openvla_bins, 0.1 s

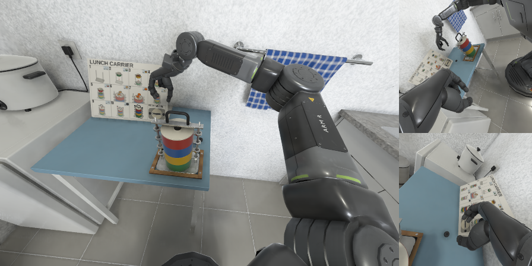R -151 -145 536, -13 72 68, -92 -35 20, 41, tips 15 19 124, 24 75 125, 6 75 125, -10 40 66, -21 39 60. L -469 95 108, -7 74 67, -70 44 -56, 5, tips 15 -32 124, 15 -62 126, 6 -43 74, -10 -40 66, -22 -39 59. Base. Head -31 35. Camera 1282, 8 -74 -67

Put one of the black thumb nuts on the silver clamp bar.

123 135 144 129 119 117 109 128 128 128 128 128 128 128 128 128 128 128 128 128 128 128 128 128 128 128 128 128 15 128 128 128 128 128 128 128 128 128 128 128 128 128 128 128 128 128 128 128 128
